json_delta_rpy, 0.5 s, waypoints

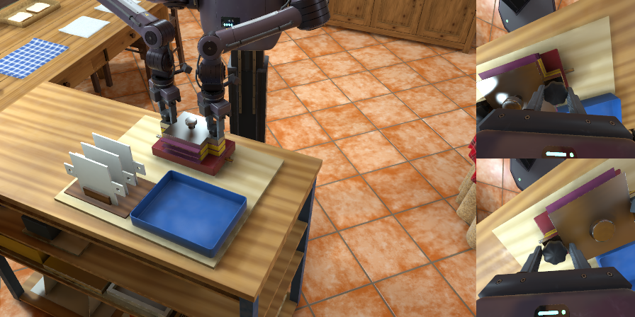R 390 -216 148, 0 0 -100, 69 72 0, 54. L 454 -50 149, 0 0 -100, 70 72 0, 42. Base. Camera 1584 166 1052, -74 -10 -67, -11 99 -2

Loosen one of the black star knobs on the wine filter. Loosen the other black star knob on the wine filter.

{"right": {"position": {"x": -0.5, "y": -0.2, "z": 0.2}, "rotation": {"roll": 0.0, "pitch": 0.1, "yaw": -7.1}}, "left": {"position": {"x": -0.6, "y": 1.0, "z": -0.4}, "rotation": {"roll": -0.1, "pitch": 0.2, "yaw": -6.7}, "grip": 0.49}}
